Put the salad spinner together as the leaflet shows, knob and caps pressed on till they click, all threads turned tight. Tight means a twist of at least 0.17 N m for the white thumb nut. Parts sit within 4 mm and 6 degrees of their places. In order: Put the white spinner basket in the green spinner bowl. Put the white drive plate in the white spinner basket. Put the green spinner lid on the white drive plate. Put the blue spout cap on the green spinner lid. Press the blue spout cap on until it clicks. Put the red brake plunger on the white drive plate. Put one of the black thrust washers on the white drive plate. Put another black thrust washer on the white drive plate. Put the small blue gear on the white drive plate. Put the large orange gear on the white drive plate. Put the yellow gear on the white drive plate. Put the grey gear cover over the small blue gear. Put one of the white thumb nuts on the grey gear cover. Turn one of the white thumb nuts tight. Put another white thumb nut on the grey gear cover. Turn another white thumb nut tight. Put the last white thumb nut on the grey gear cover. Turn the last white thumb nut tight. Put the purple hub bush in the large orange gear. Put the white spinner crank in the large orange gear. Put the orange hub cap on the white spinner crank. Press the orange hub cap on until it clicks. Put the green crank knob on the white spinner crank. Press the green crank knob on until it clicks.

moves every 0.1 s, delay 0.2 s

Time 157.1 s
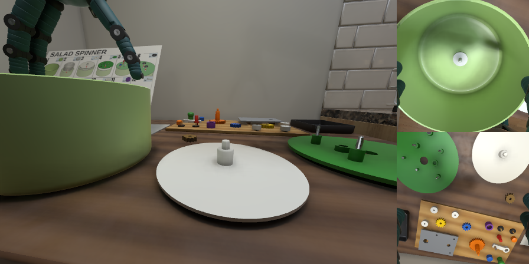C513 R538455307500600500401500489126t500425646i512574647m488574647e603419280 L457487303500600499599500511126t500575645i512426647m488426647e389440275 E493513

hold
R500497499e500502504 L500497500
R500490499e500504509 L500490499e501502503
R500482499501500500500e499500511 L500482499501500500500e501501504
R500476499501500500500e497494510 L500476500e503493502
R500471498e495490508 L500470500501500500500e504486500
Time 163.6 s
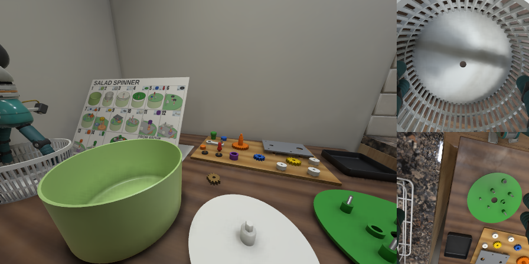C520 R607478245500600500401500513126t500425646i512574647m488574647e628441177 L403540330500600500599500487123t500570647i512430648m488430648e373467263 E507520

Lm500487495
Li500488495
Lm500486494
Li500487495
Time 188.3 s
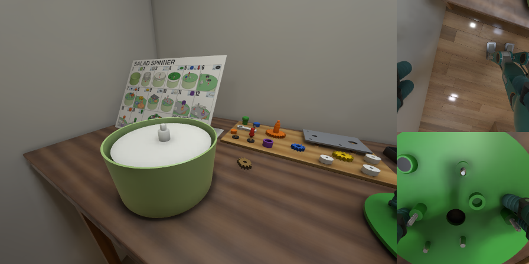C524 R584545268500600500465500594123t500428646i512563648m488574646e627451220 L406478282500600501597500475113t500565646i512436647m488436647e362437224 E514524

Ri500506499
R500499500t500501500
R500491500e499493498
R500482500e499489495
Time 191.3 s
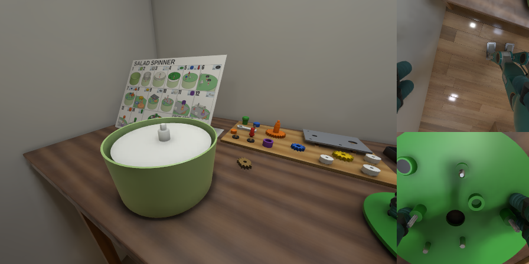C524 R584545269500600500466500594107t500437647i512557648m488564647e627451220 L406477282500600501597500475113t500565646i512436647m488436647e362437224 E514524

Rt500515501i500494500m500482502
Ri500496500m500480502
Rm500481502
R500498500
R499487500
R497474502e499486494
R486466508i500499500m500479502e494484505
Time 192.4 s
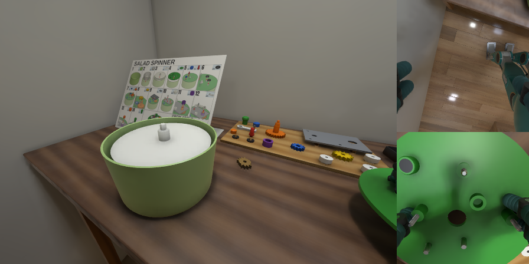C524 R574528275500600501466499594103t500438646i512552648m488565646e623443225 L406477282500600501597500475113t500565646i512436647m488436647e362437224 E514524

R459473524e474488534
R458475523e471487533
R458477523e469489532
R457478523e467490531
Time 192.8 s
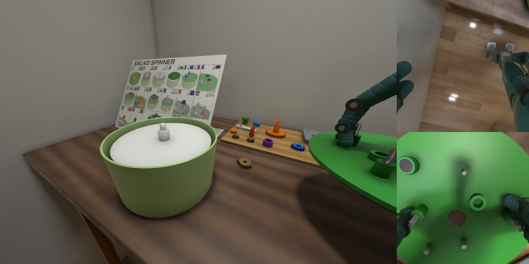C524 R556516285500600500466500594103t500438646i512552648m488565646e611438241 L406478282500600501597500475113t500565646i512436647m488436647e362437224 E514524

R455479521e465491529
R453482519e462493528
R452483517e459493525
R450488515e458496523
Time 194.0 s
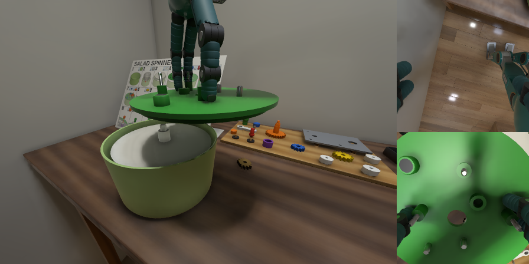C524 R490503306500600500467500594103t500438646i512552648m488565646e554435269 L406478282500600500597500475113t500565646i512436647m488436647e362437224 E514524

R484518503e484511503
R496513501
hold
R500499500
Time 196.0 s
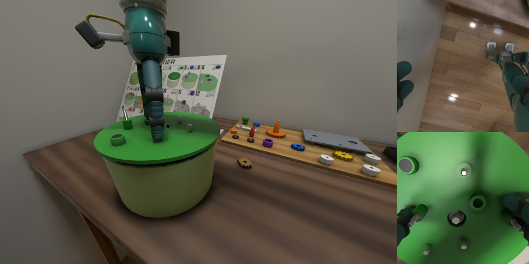C524 R481517308496600499466500594103t500438646i512551648m488565646e546445272 L406477282500600501597500475113t500565646i512436647m488436647e362437224 E514524

R500505500
R500505499
Rt500513502i500497501m500480503
hold
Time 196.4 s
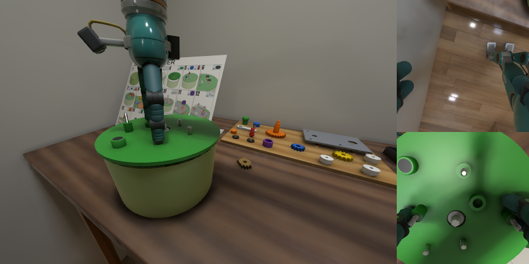C524 R481518308497600497466501594103t500438646i512551648m488564646e546446272 L406478282500600500597500475113t500565646i512436647m488436647e362437224 E514524

hold
R500503500
R500503501
R500503501
R500504502t500516501i500494499m500476501
Rt500518501
hold
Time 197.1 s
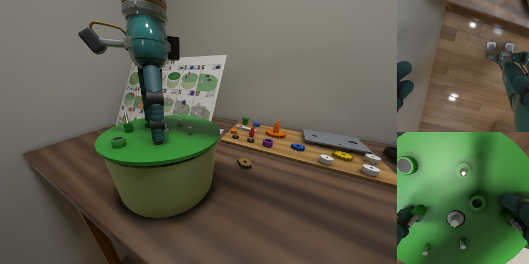C524 R481518308497600498466501594103t500437645i512550648m488563647e546447273 L406477282500600500597500475113t500565646i512436647m488436647e362437224 E514524

R500503500i500499500m500479502
Rt500517502i500499501m500481502
Rt500513502i500501501m500483502
R500500501t500512502i500502501m500483502
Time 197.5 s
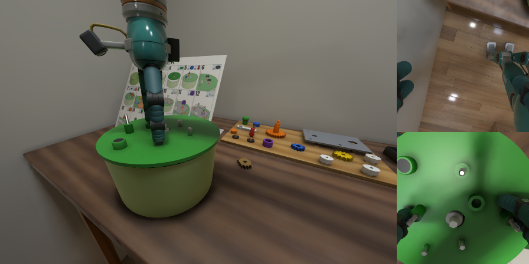C524 R481519309496600499466500594101t500437645i512547647m488563646e546447273 L406477282500600500597500475113t500565646i512436647m488436647e362437224 E514524

R499500502t500511501i500503500m500484502
R499501502m500485502
R500502502t500510502i500504500
Rt500510502
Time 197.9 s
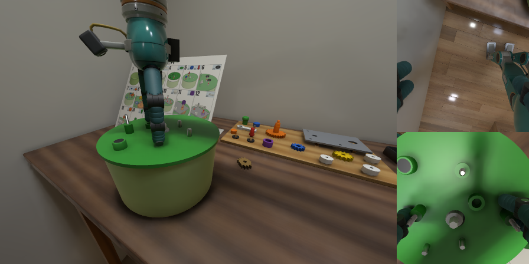C524 R481519309496600499466499594102t500436645i512547647m488563646e546447273 L406477282500600501597500475113t500565646i512436647m488436647e362437224 E514524

Rm500486502
Ri500505500
Ri500504500
R500502501t500508501i500503500m500489501
Rt500503500i500500501m500496500
Rt500499500i500500501m500501500
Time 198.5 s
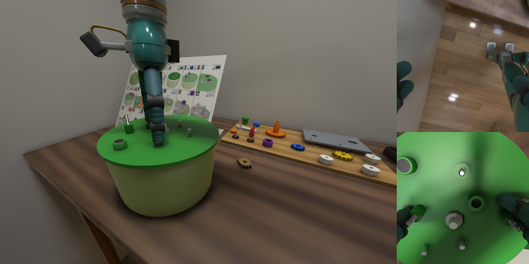C524 R481519309496600500466499594105t500434644i512547647m488565646e546447273 L406477282500600501597500475113t500565646i512436647m488436647e362437224 E514524

Rt500498500i500502500m500502500
Rt500497500i500504500m500504500
Rt500497500i500506500m500504500
Rt500492500i500525499m500509500
Rt500495501i500528498m500507501
Rt500498501i500526496m500502501
Rt500502501i500512497m500497501
R500498500i500499500m500495500
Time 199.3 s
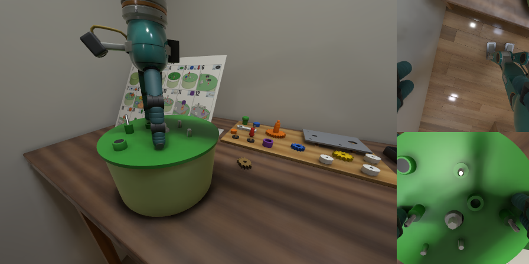C524 R481520309496600499466499594126t500426645i512572647m488575646e546447273 L406477282500600500597500475113t500565646i512436647m488436647e362437224 E514524

R500489500t500502500i500493502
R500478500t500502500i500495502m500499500e499486496
R502471500t500501500i500496501
R506470498t500499500
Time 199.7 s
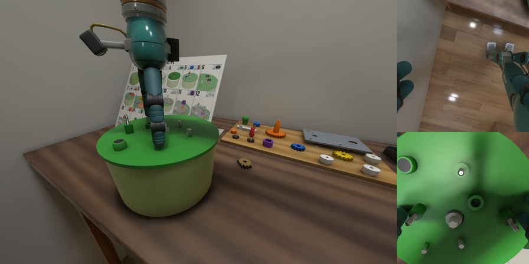C524 R481515309496600499466500594125t500429645i512573646m488570647e545444272 L406477282500600501597500475113t500565646i512436647m488436647e362437224 E514524

R521475495t500499500
R537482493500500499500
R546490492e543485493
R548496491
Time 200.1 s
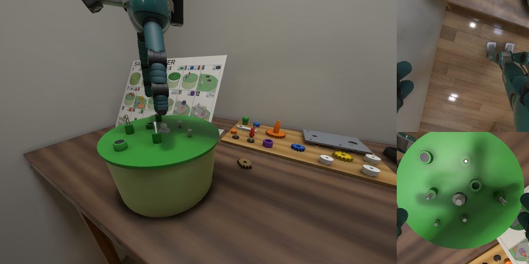C524 R490504307497600500466499594125t500428645i512570647m488571647e555437270 L406478282500600500597500475113t500565646i512436647m488436647e362437224 E514524

R548499490500500499500
R548501490
R548503490e540496485
R548503491500500498500
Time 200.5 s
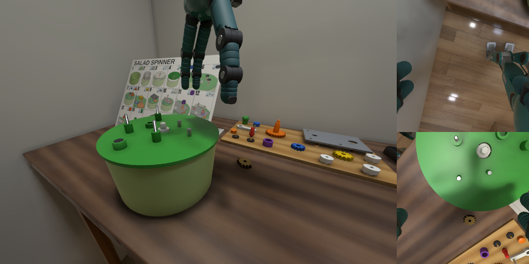C524 R508502303498600500466499594125t500428645i512570647m488571647e575434265 L406477282500600501597500475113t500565646i512436647m488436647e362437224 E514524

R547502491
R547505491
R546510491
R542514492500500499500e529505480
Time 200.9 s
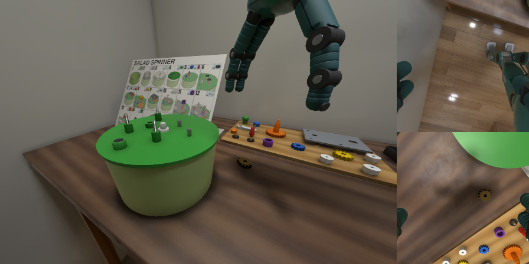C524 R530504299499600501466499594125t500428645i512570647m488571647e593433256 L406477282500600501597500475113t500565646i512436647m488436647e362437224 E514524

R529516494
R516515497
R506512499
hold
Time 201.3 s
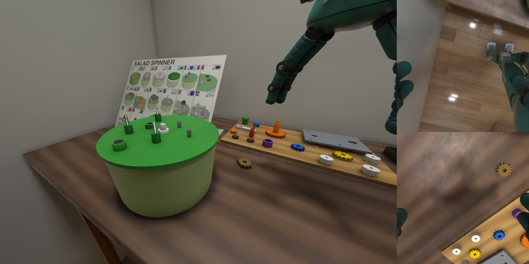C524 R545511296500600501466499594125t500428645i512570647m488571647e602437250 L406478282500600501597500475113t500565646i512436647m488436647e362438224 E514524

R500500500
hold
B500500501
B501499507
B504498518
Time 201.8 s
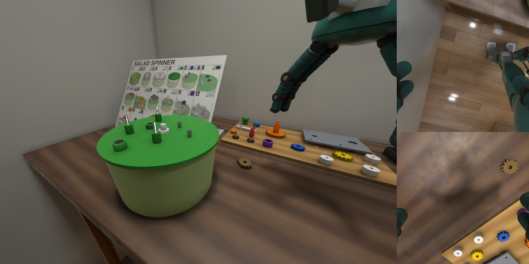C524 R546512296500600500466500594125t500428645i512570647m488571647e602437250 L406478282500600501597500475113t500565646i512436647m488436647e362437224 E514524

B506497532
B509495545
B511494555
B512493563
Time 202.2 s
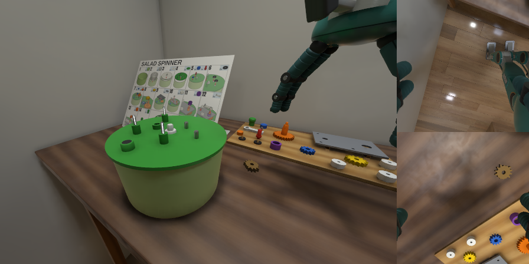C524 R546512296500600500466500594125t500428645i512570647m488571647e603437250 L406478282500600501597500475113t500565646i512436647m488436647e362437224 E514524

B513493569
B514493572
B515493573
B515492571
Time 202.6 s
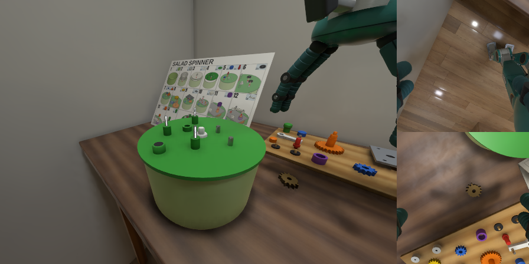C524 R546512296500600500466500594125t500428645i512570647m488571647e602437250 L406478282500600501597500475113t500565646i512436647m488436647e362437224 E514524

B513493567
B512494561
B510495552
B508496541
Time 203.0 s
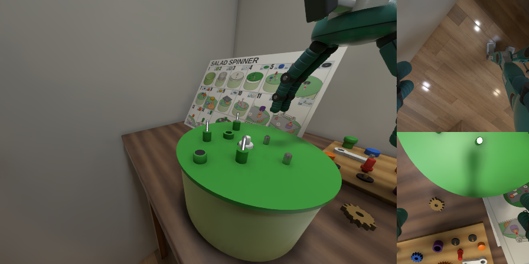C524 R546512296500600500466500594125t500428645i512570647m488571647e601437253 L406478282500600501597500475113t500565646i512436647m488436647e362437221 E514524

B505497529
B503498516
hold
hold
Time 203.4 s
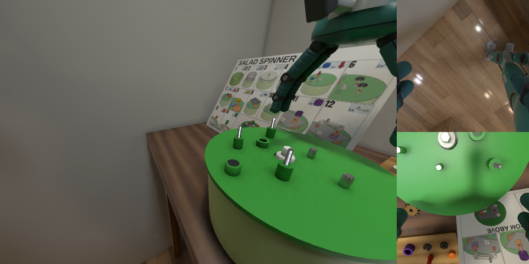C524 R546512296500600500466500594125t500428645i512570647m488571647e602437250 L406478282500600501597500475113t500565646i512436647m488436647e362437223 E514524

hold
hold
E499500
E484500
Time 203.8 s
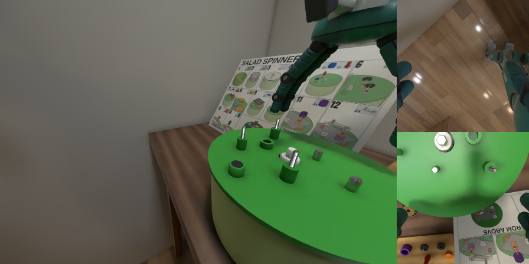C524 R546512296500600500466500594125t500428645i512570647m488571647e602437250 L406478282500600501597500475113t500565646i512436647m488436647e362437224 E514524

E456500
E426500
E408500
E410500
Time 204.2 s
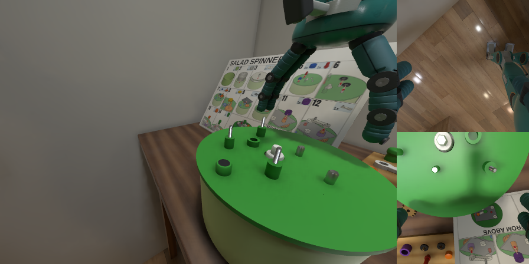C524 R531512304500600500447500585125t500428645i512570647m488571647e596437270 L396478262500600501600500495113t500565646i512436647m488436647e366437196 E502524

E434500
hold
hold
hold
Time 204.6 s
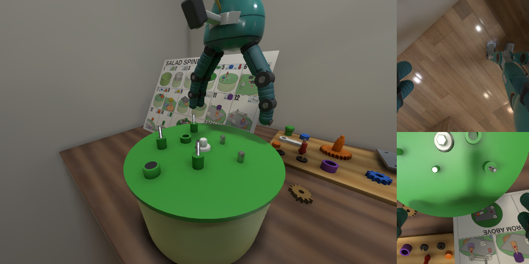C524 R510512309500600500427500568125t500428645i512570647m488571647e580437294 L390478234500600500598500522113t500565646i512436647m488436647e378437162 E487524

hold
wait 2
R502500499t500501500m500499500
R513502495500502500500t500509500i500491500m500491500
R527503491500505500500t500512500i500488500m500488500
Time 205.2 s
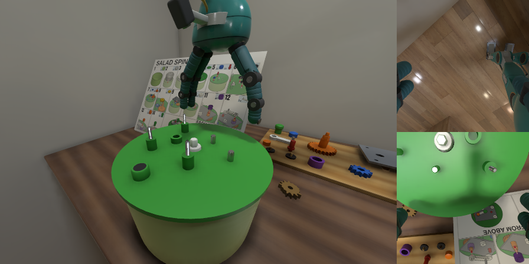C524 R508512309500600500426500567125t500428645i512570647m488571647e580437296 L390478232500600500597500523113t500565646i512436647m488436647e380437160 E486524

R541505486500508500500t500511500i500489500m500488500
R549506484500510500500t500507500i500489500m500489500
R552506487499512500500t500505500i500489500m500488500
R552507493499514500500t500505500i500489500m500488500e546502472
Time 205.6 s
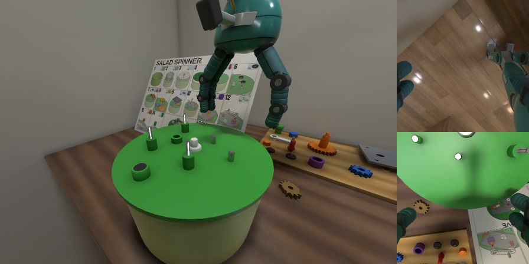C524 R522514305500600501432499573100t500441646i512558647m488558647e596438289 L390478232500600501597500523113t500565646i512436647m488436647e380437160 E486524

R552509503500515499500t500506500i500489500m500488500e541502471
R550509514500515499500t500507500i500489500m500488500
R545509526499516500500t500508500i500489500m500488500
R540509535500517500500t500509500i500488500m500488500
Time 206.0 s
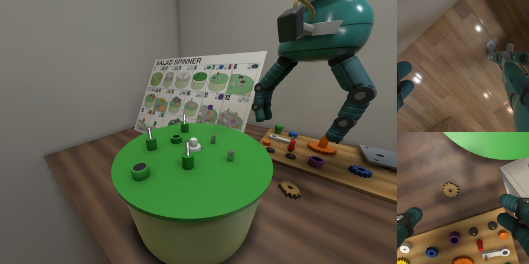C524 R545517303500600501449499586080t500447646i512545647m488543647e614439277 L390478232500600501597500523113t500565646i512436647m488436647e380437160 E486524

R534509542500517499500t500509500i500488500m500488500
R529509545500517499500t500509500i500489500m500495500
R527508547500516500500t500511500i500494500m500495500
R527508547501515500500t500512500i500496500m500496500e491505511
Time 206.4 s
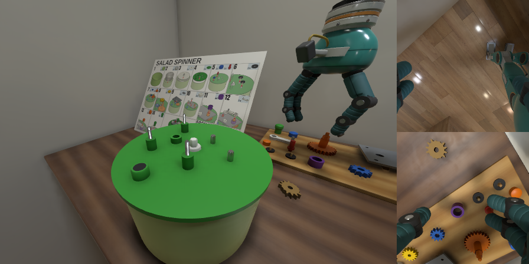C524 R562521319500600500473500596055t500458646i512531647m488529647e618443275 L390478232500600501597500523113t500565646i512436647m488436647e380437160 E486524

R528510547501515499500t500512500e488506514
R527511547501514499500t500503499i500495499m500495499e486509516
R526517544500512500500t500503500i500499500m500499500e484514519
R523520541501510500500t500502500
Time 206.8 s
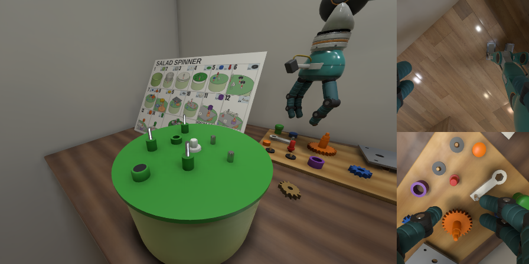C524 R575526339500600499497501600037t500471646i512526647m488525647e613447281 L390478232500600501597500523113t500565646i512436647m488436647e379438160 E486524

R516524527501507500500t500503500i500501500
R507522513m500501500
R502514504501501499500
hold
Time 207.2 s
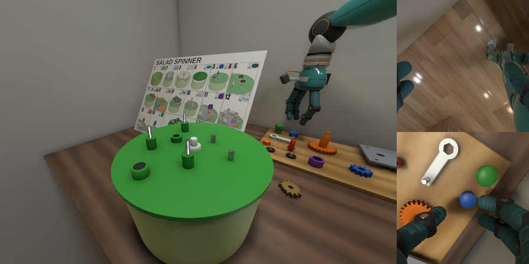C524 R584534354499600499510501599034t500473646i512525647m488524647e607454288 L390477232500600500597500523113t500565646i512436647m488436647e380437159 E486524

hold
R500500500
hold
hold
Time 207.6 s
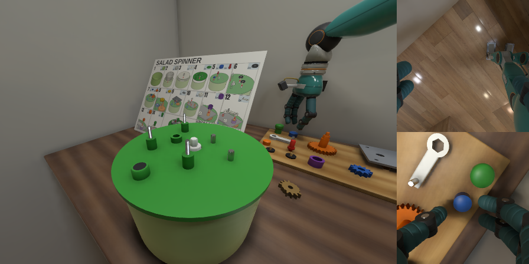C524 R584537354500600500510500599034t500474646i512525647m488525647e607454288 L390477232500600500597500523113t500565646i512436647m488436647e380437160 E486524

R502509499
R503518498500500501500
R503520498
R501517500
R500510500
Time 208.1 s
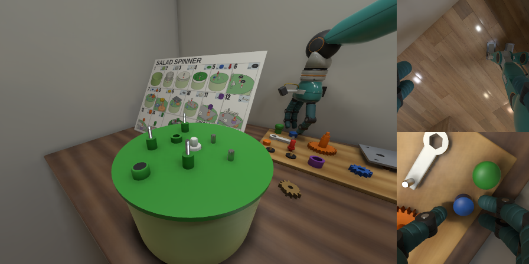C524 R585543354500600500510500599034t500474646i512525647m488525647e607457288 L390477232500600500597500523113t500565646i512436647m488436647e380437160 E486524

hold
R500500500
Rt500504500i500496500m500496500
Rt500512500i500489500m500488500
Rt500504499i500497499m500497499
